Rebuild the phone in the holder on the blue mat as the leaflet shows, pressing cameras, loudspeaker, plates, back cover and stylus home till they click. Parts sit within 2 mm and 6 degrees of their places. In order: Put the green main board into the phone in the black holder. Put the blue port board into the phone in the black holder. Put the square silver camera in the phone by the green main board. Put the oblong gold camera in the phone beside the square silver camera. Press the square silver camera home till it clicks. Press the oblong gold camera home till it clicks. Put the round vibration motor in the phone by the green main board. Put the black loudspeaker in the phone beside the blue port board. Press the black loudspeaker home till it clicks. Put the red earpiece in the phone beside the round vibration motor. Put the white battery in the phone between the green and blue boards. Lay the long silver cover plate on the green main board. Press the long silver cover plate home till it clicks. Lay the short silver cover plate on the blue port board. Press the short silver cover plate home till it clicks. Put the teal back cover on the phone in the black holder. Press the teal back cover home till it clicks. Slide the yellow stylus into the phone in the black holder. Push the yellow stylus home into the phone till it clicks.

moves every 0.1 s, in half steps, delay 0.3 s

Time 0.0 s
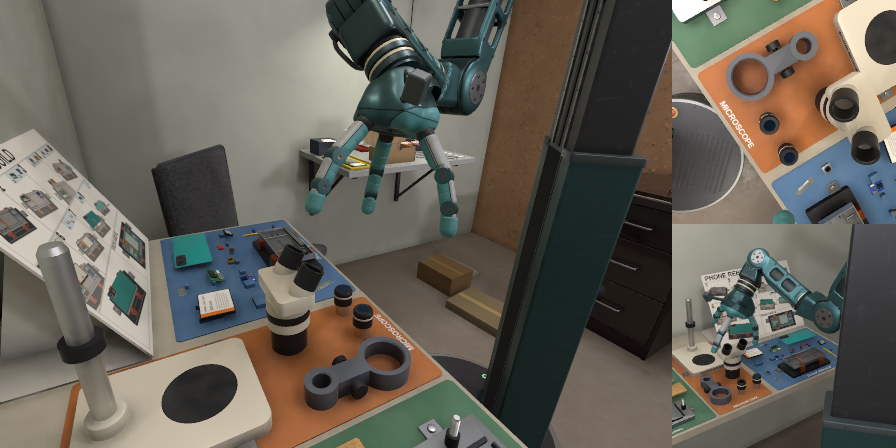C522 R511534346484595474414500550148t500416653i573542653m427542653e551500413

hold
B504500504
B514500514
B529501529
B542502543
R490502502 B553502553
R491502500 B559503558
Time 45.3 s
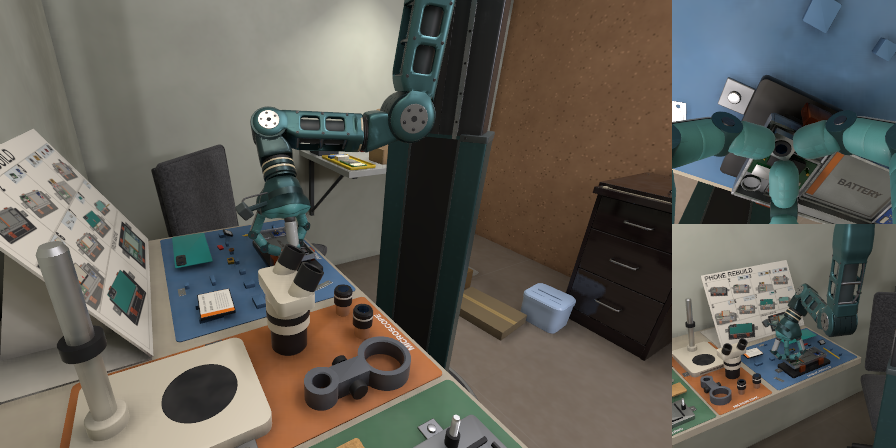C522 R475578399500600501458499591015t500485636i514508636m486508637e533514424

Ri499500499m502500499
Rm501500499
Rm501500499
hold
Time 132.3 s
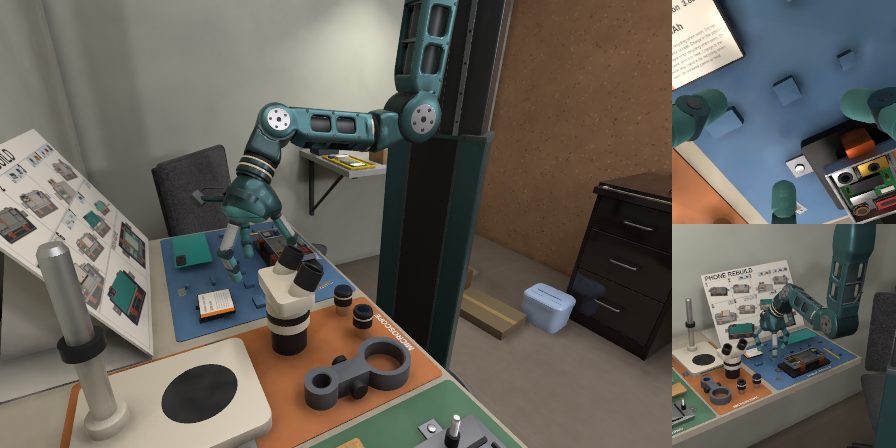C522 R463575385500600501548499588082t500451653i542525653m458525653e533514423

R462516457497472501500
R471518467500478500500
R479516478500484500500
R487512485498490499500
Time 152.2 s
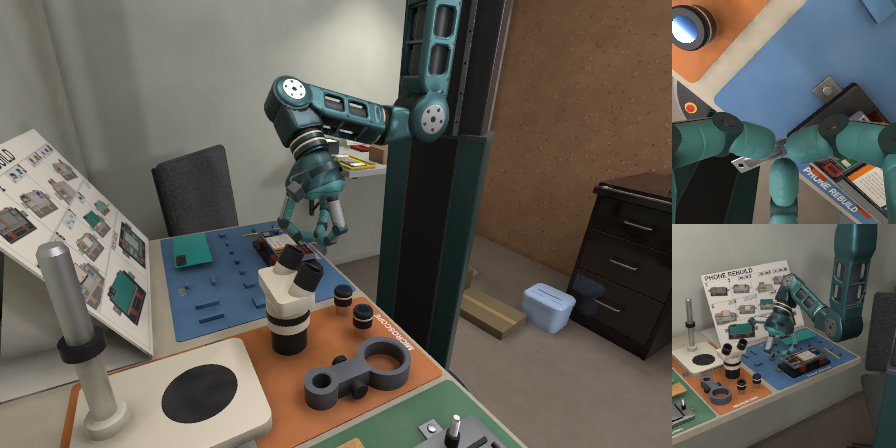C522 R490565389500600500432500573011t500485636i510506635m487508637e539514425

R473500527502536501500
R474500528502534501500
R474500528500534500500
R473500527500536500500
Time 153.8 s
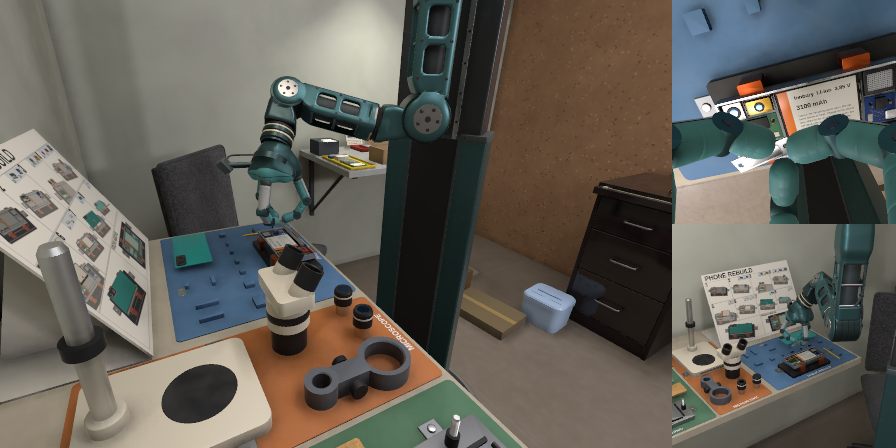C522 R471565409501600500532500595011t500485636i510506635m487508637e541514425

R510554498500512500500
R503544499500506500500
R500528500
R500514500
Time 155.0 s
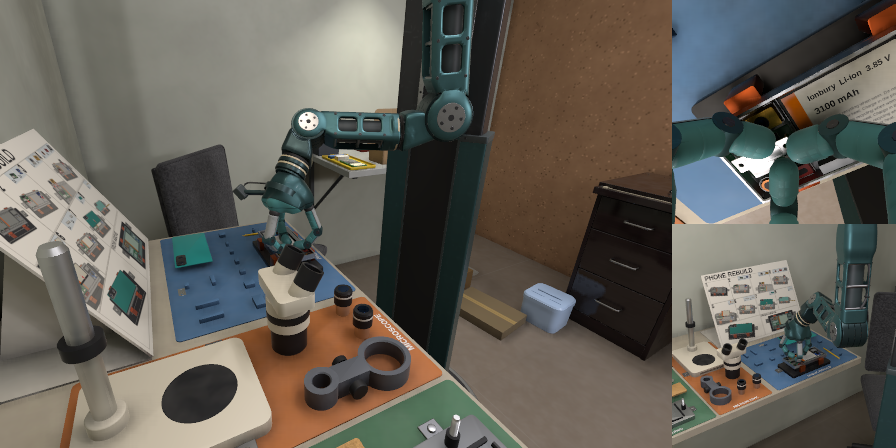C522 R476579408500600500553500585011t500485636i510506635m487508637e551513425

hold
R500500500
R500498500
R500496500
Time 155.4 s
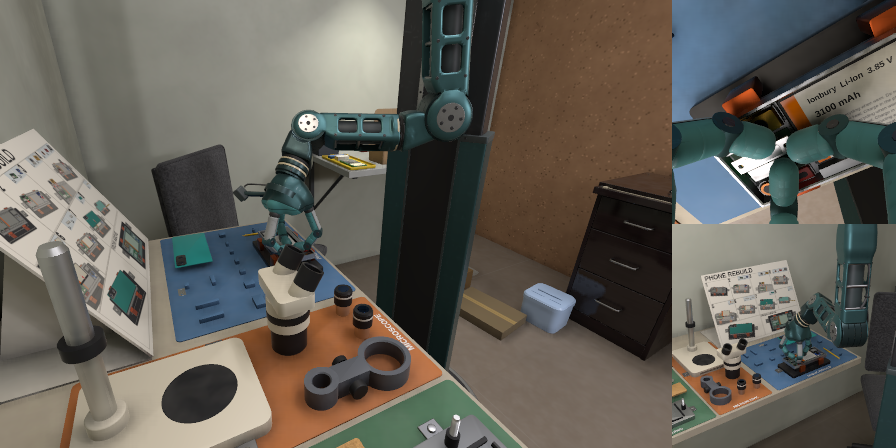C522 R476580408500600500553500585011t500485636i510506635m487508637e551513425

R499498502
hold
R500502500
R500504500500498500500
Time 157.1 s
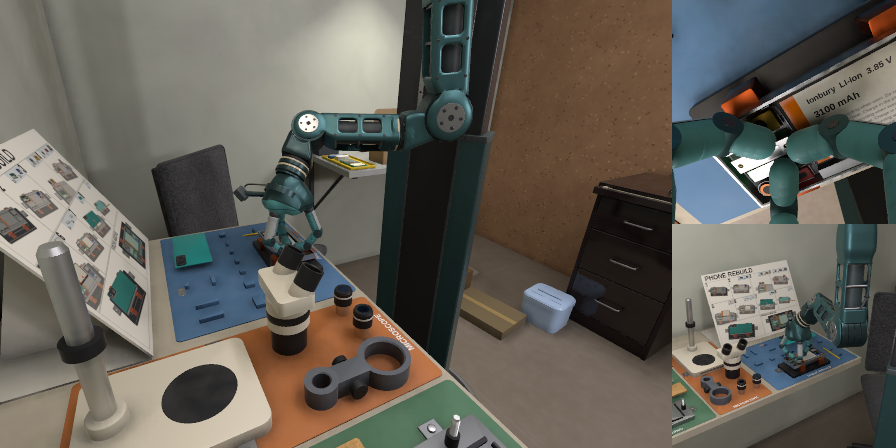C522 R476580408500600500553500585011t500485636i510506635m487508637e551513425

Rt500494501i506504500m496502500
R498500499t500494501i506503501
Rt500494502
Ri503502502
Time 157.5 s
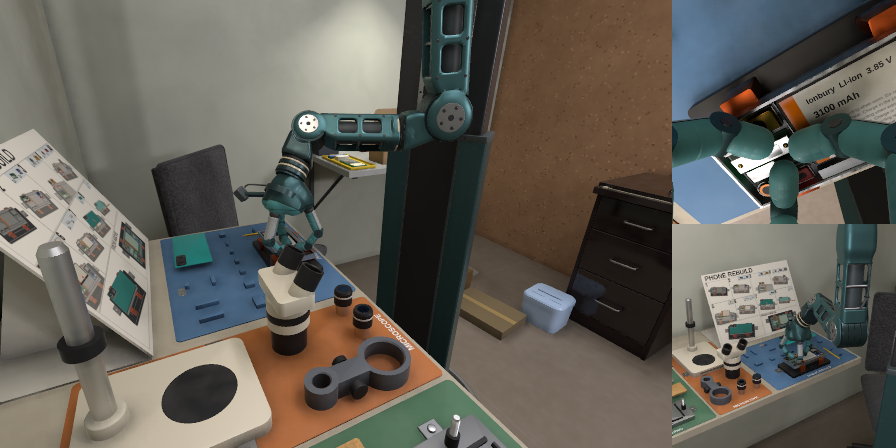C522 R476580408500600500553500585016t500483635i512507635m484509637e551513425

Ri502501501
Rt500497502
hold
Rt500498502
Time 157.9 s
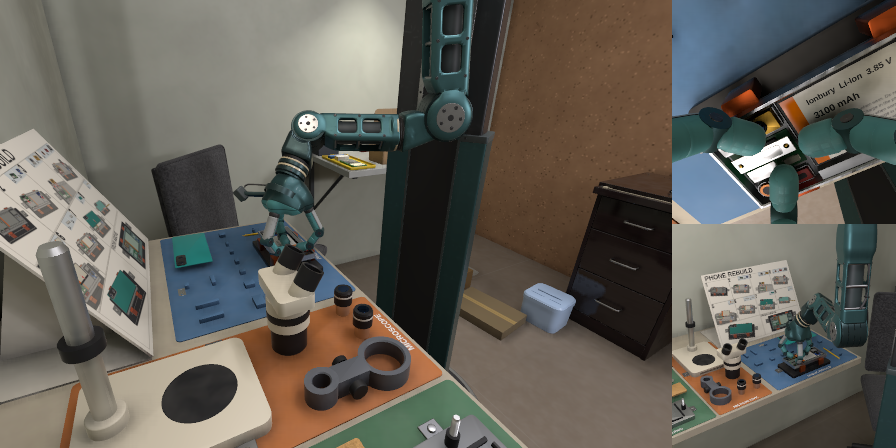C522 R476580408500600500553500585025t500478636i517510636m482510637e551513425

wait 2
R497486497501496503500t500491502i506503500m495503500
R493470495499492506500t500484503i510506501m490506500
R489464491499486513500t500486506i514508508m486508507
R486466487498482514500t500486513i513508513m484509515
R484472486497478516500t500487512i515508513m484510514
R482480486496478518500t500490508i512507509m488507509
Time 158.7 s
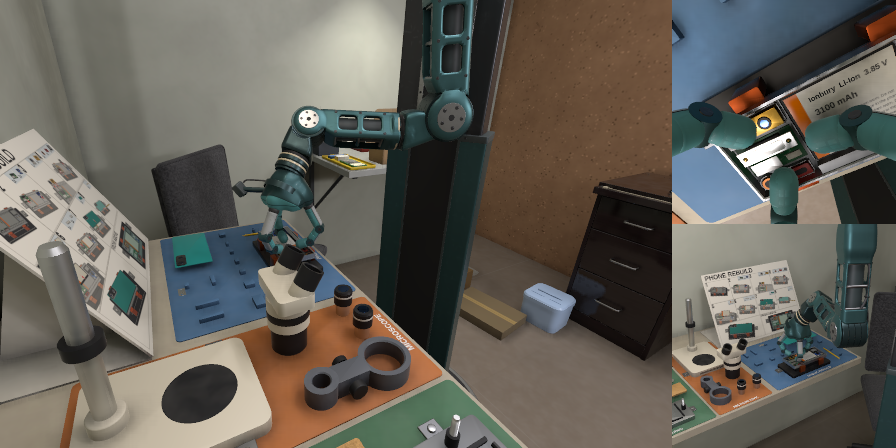C522 R475577407497600500551502586038t500470638i522513637m478513637e552513425

R482488486496480518500
R482494486497480516500
R484498486498482514500t500498500
R485498489498484514500
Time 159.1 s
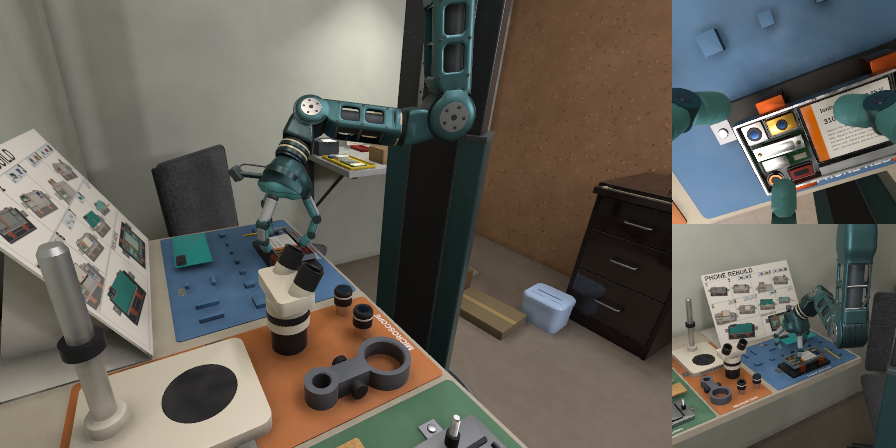C522 R472570404486599497537509593077t500453652i540523651m459524652e553513425

R489500491500488511500
R493500495499492506500
hold
hold
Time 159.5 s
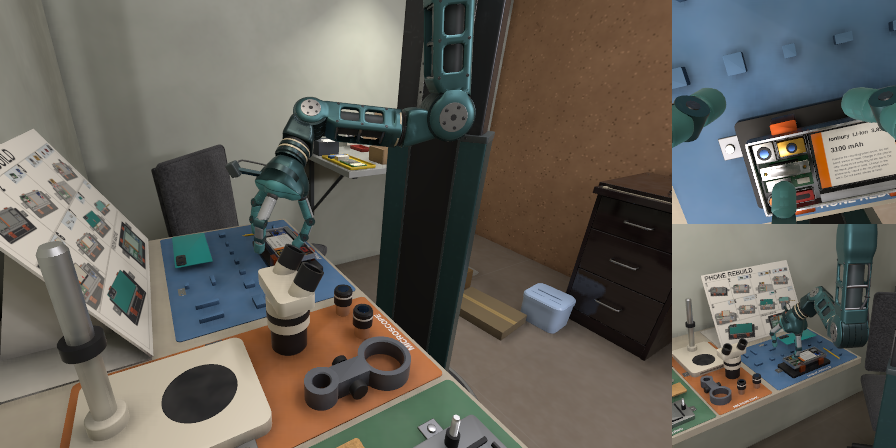C522 R468569401475597492522513597084t500450652i543525653m457525653e552513425

R500500500500500500500
hold
R500502500
R500506500
R502510501
R502510501
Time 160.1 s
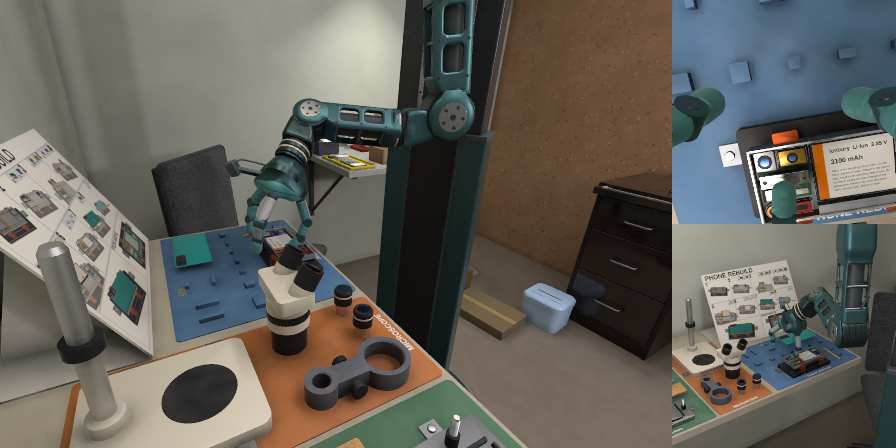C522 R467569401472596491518514597084t500450652i543525653m457525653e552513425

R500510500
R500508500
R502508501500498500500
R502510501
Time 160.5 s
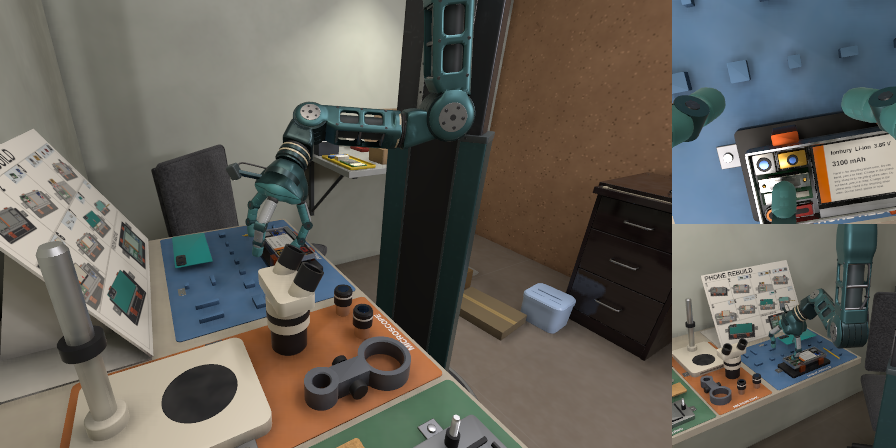C522 R467571401472596491519514597084t500450652i543525653m457525653e552513425

R500512500
R498514499499500502500
R498516499m497502501
hold
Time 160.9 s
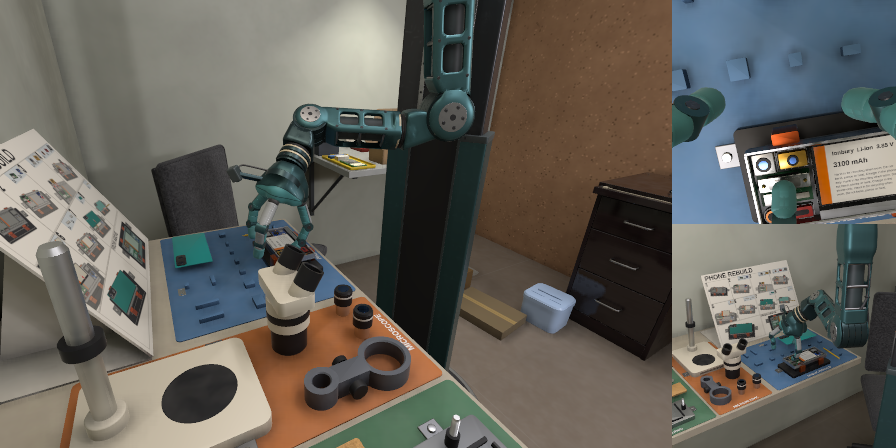C522 R468572401473596491518514597083t500450652i543525653m458524652e552513425

Rm496503502
Rm495503502
Rm494503503
R496510498t500503500i498499500m500500502
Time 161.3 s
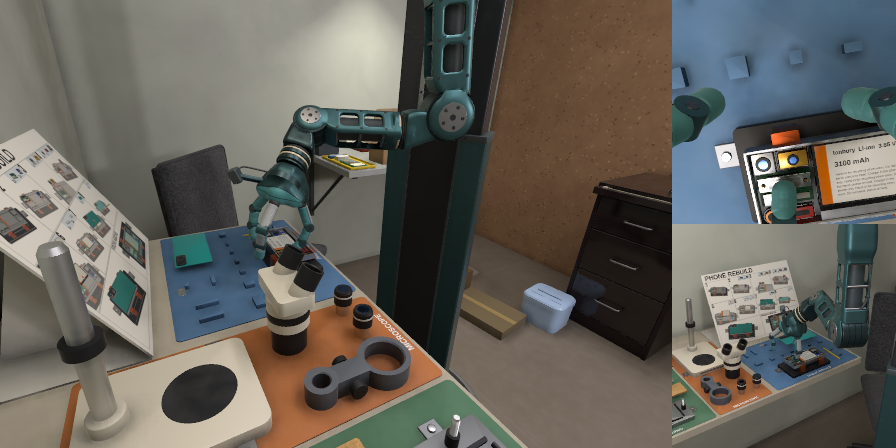C522 R468573401473596491518514597082t500450652i543525653m459524651e552513425

R490500493497504501500i496498500m506497502
R476490485497508497500t500514498i483490496m519489497
R454488471493516490500t500525494i469482490m532481489
R437490459490524483500t500500501i501501500m497502500
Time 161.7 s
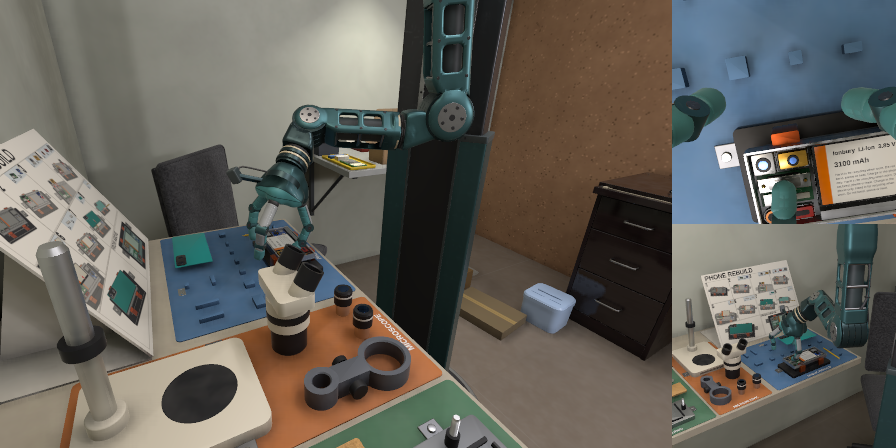C522 R468572401474596491518514597081t500451652i542525653m459524651e551513425

R431496452490528478500t500491502
R432498450490528478500
R431500452487528479500
R431504452487526479500t500499500
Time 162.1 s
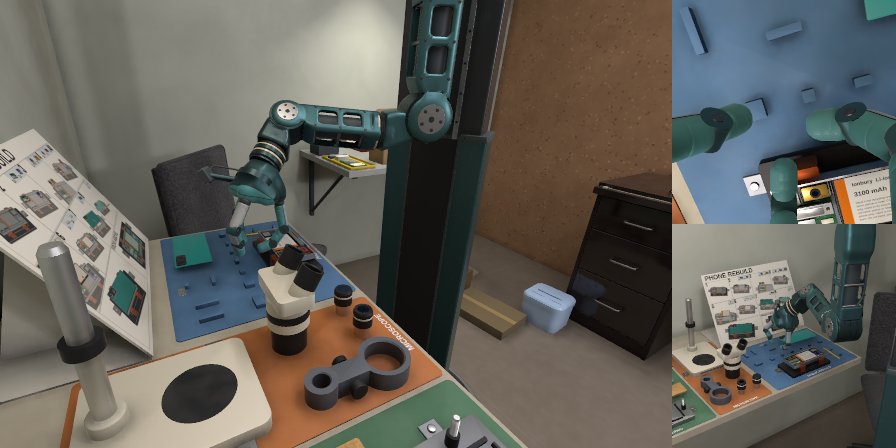C522 R458571394483598489533516593047t500464651i526515650m476514649e541514425

R431514454490526478500
R432524455490526478500
R443528462492524483500
R458528471495518487500
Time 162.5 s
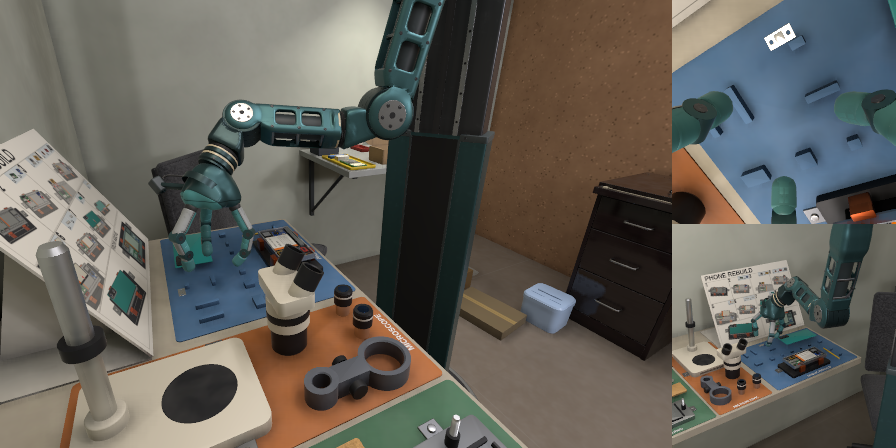C522 R443572383496599483554516583074t500455652i539522652m461522652e522512421

R473522482495512491500
R485514489495508496500
R493508495
R498502499500500500500
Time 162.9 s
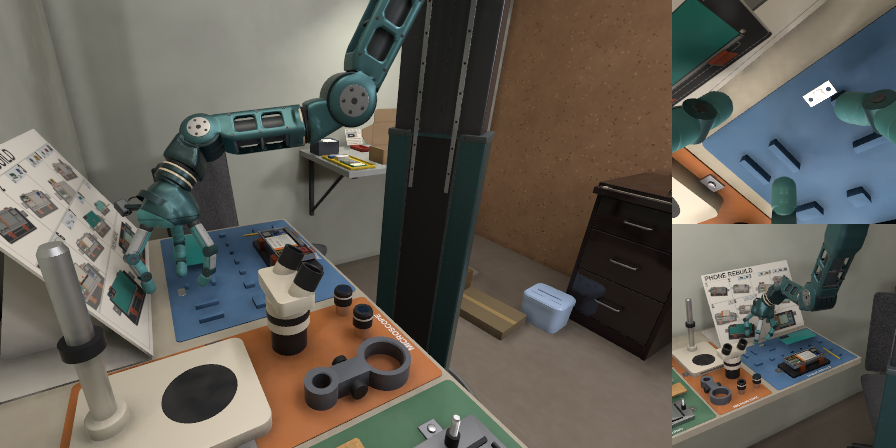C522 R432577376506597478568512573074t500455652i539522652m461522652e504506416

hold
hold
R500508500
R502514501
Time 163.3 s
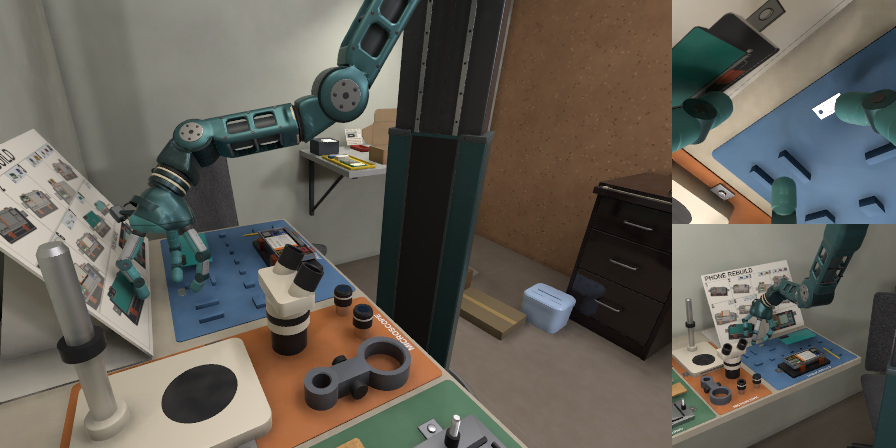C522 R431579375507597477569512571074t500455652i539522652m461522652e500504415

R502516501
R500512500
hold
R498502499
hold
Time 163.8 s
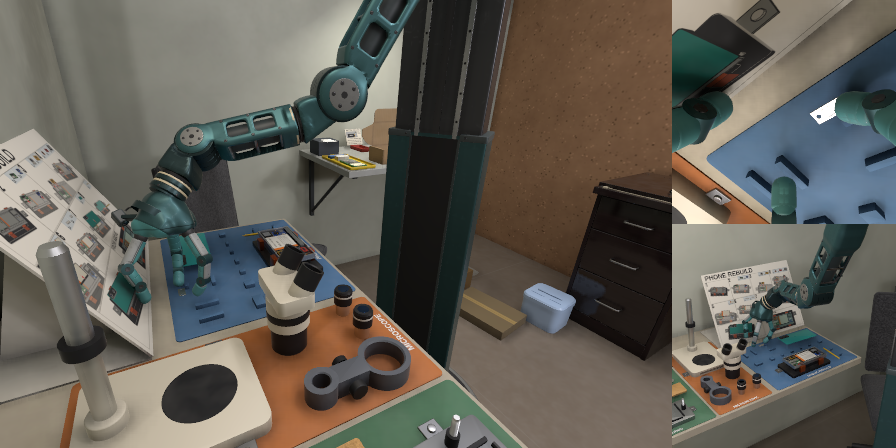C522 R431581375507597477569512571074t500455652i539522652m461522652e499504415

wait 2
R501500498i501501501
R503500493
R508500486
R513502481
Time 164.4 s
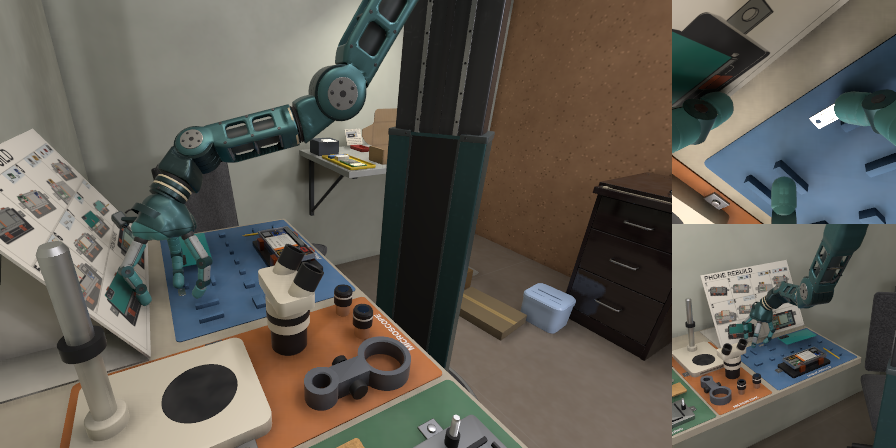C522 R431582375507597477569512571073t500455652i539522652m461522652e499504415

R513502480
R508502486i499499500
hold
Ri498499500
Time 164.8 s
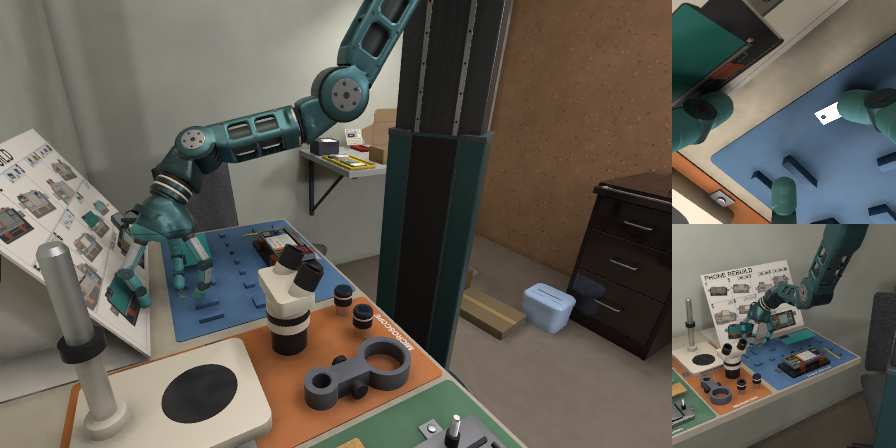C522 R432581372507597477569512571075t500455652i541523653m461522652e500504414

hold
Ri498499500
R504502495i498499500
R508502492i497498500
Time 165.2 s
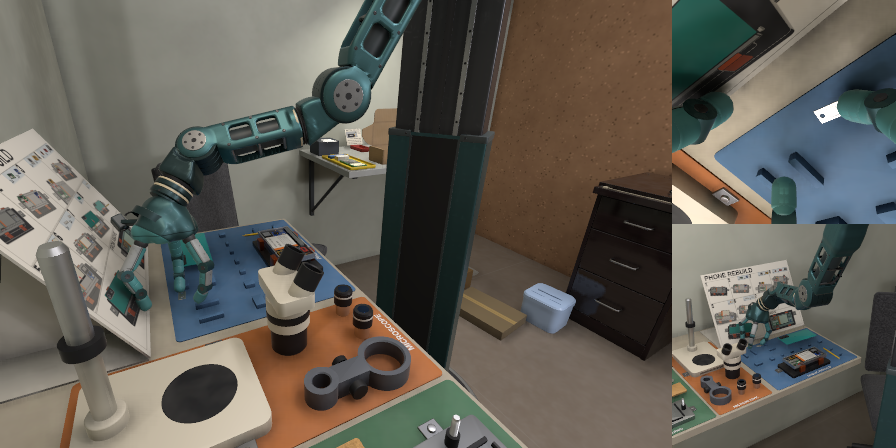C522 R433581371507597477569512571075t500455652i540523653m461522652e501504414

R510502491
R512502492
R513502495
R512500497
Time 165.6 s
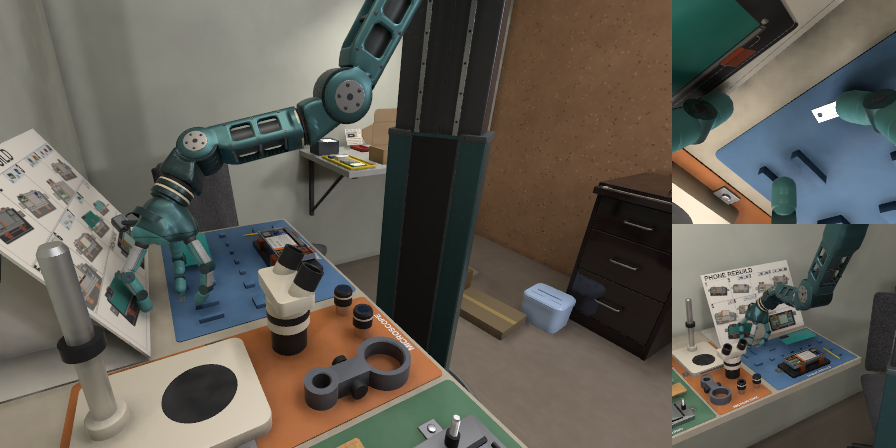C522 R434582370507597477569512571074t500455652i539523653m461522652e501505414

R504494500
R497486501500502500500i501500500
R492472503
R497464503i502501500
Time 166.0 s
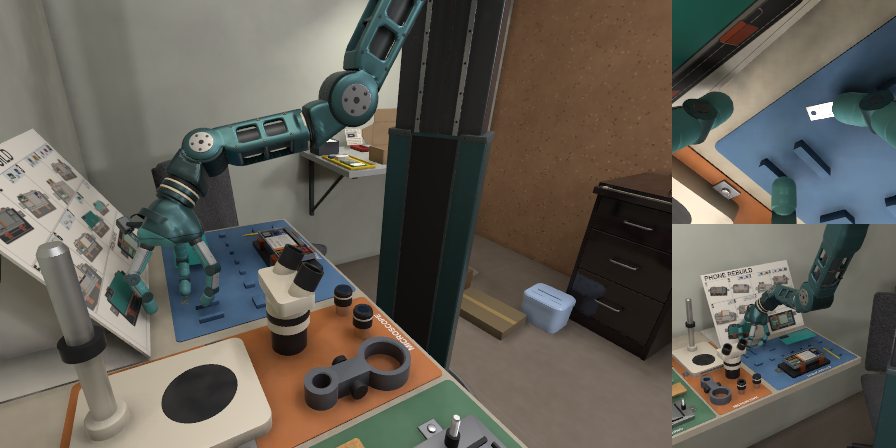C522 R437582369507597477569512571072t500455652i538522653m461522652e504506414

R497472501
hold
hold
hold
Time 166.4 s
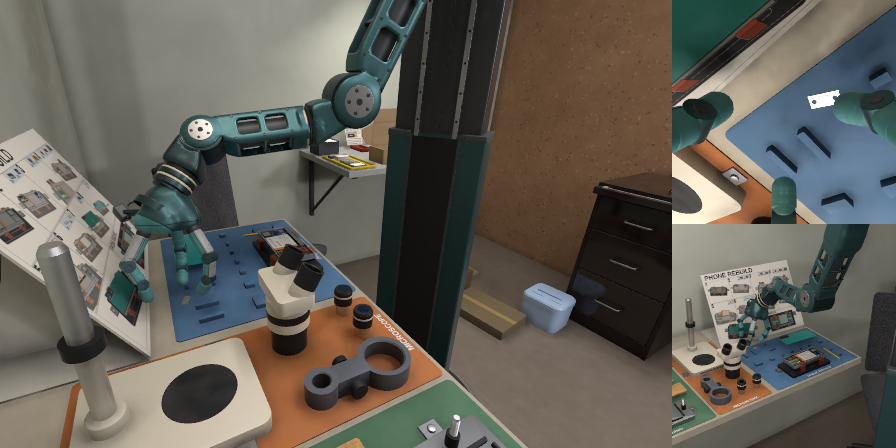C522 R436576370507597477570512571073t500455652i538522653m461522652e505507414

R499500502501492503500t500505494i495497494m505497493
R498500504503484503500t500510489i490494486m510494485
R499500506505476504500t500512485i489494485m511494486
R499500508507472505500t500511490i491495490m509495491
R499502508507470505500t500508495i491495496m509495497
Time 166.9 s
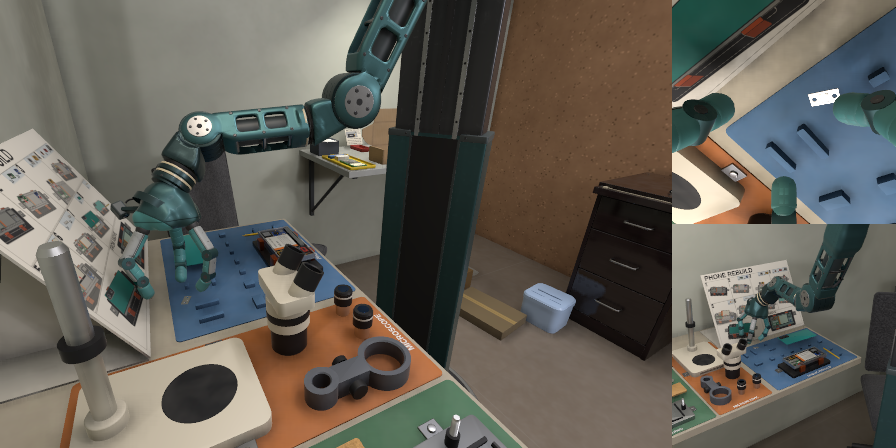C522 R436575370507597478567512573067t500458649i536521650m465520649e505507414

R499504506507468505500t500505498i491495499m509495499
R499508506507468505500t500503499i495497499m505497499
R499512506507468505500t500504499i495497499m505497499
R500518504507470505500t500505500m503498500
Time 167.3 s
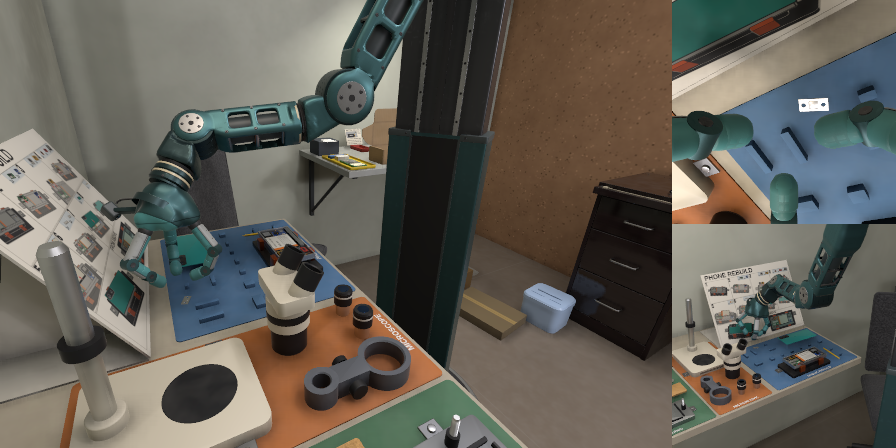C522 R435576372507598484550511586039t500472638i524514637m477513637e502505414

R499520502506470507500t500505500
R501524503508468506500t500504500
R500524504508468506500t500501499i498499499m503498499
R500522504507468505500t500505496i491495495m508495494
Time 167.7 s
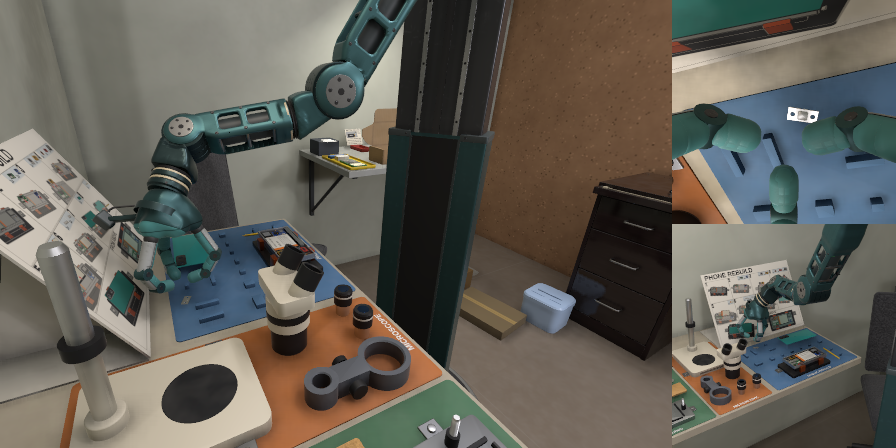C522 R435579373506599490528508596027t500477636i518510636m482510636e498503413

R501522503507470505500t500501500i499499500m501499499
R499520502507474505500t500501501i502501501m497501501
R501516503505478504500
R501510503503484503500
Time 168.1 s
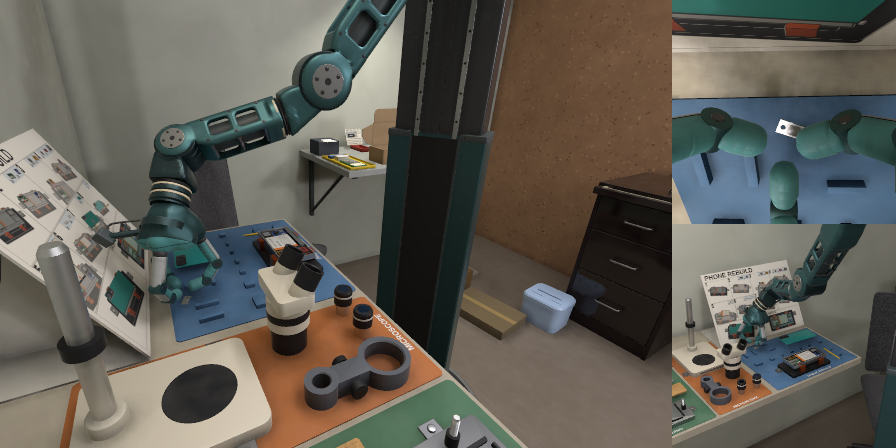C522 R435584374503600497505503600017t500481634i513508634m487507634e492499411

R499506502501490503500
R499504502i500500501
hold
hold
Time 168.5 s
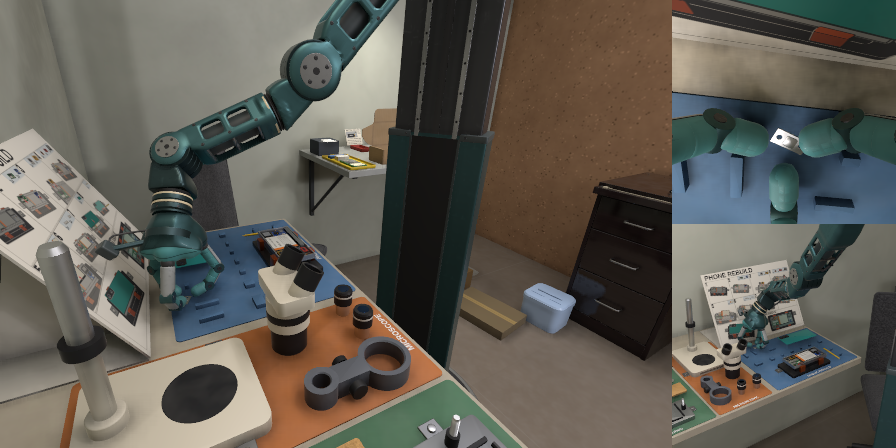C522 R435587374500600500490500599023t500480636i517510636m483510636e487495409

hold
R501504498
R501506498501500498500
R501506498
R500506500
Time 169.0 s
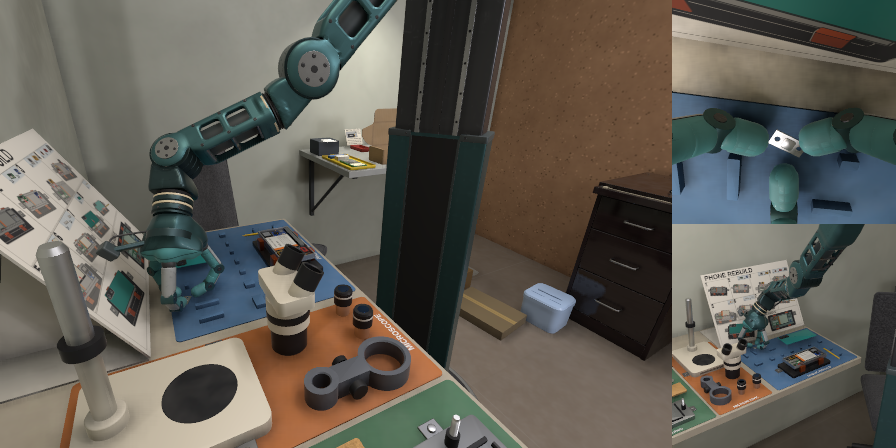C522 R435587375500600500489500599023t500480636i517510637m483510636e487494409

R500506500
hold
hold
Ri501501501
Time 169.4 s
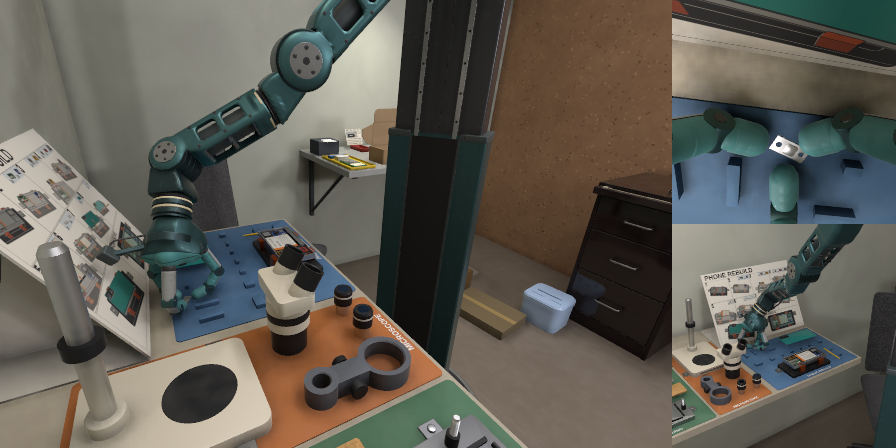C522 R435589374501600500489500599022t500480636i516509636m483510636e484492408

Rt500500501
Rm500500501
Rt500502501i498499501m502499501
Rt500505500i496498500m504498500
hold
Rt500505500i496497500m505497500
Rt500504500i496498500
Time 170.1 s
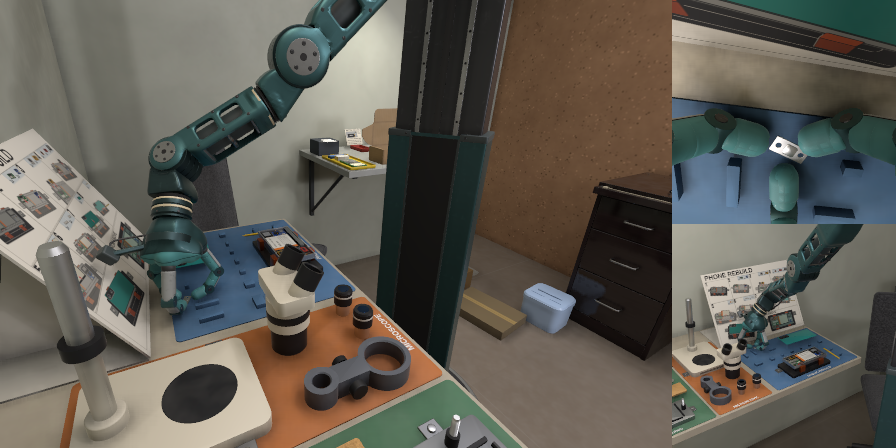C522 R435589374501600500489500599021t500481637i516509636m483510637e482490407

Rt500504500i500500501m500500501
Rt500500499i499499499m501499499
Rt500500499i497498498m503498498
hold
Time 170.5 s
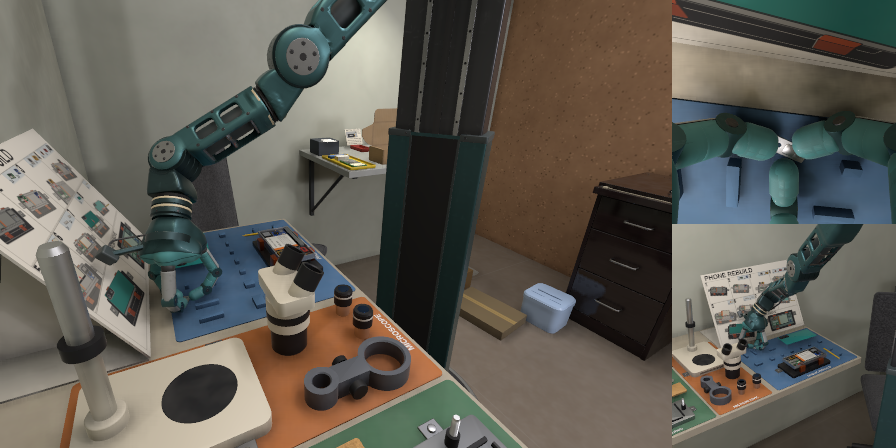C522 R435588374500600500489500599013t500487637i513507637m486508637e482490407

hold
hold
R502502501
hold
hold
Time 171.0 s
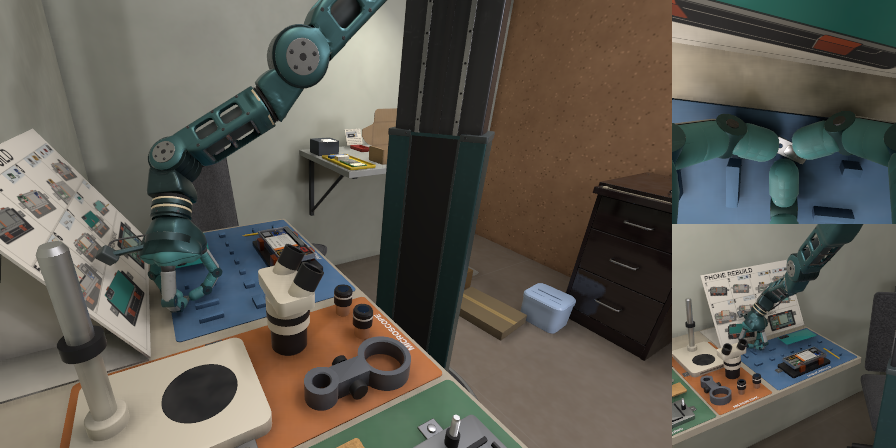C522 R435589374500600500489500599013t500487636i513507636m486508637e482490407

R500500500
hold
hold
hold
Ri498499498
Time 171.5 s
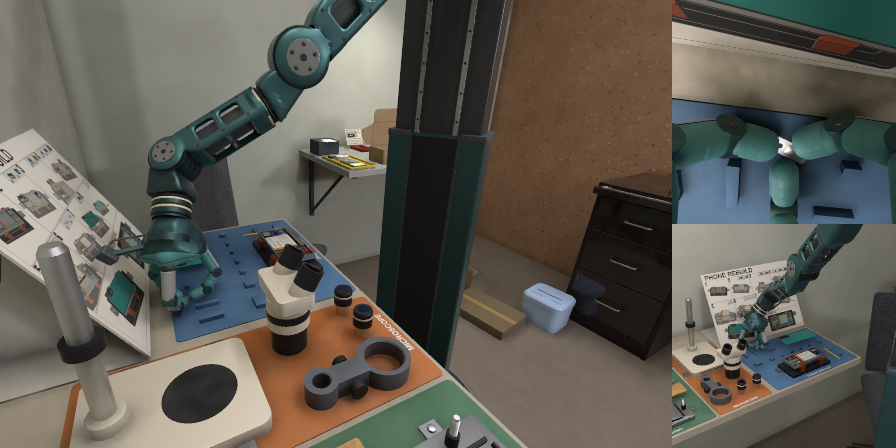C522 R435589374501600500489500599013t500487636i513507637m486508637e482491407

hold
hold
R503498499
R504494500499500502500
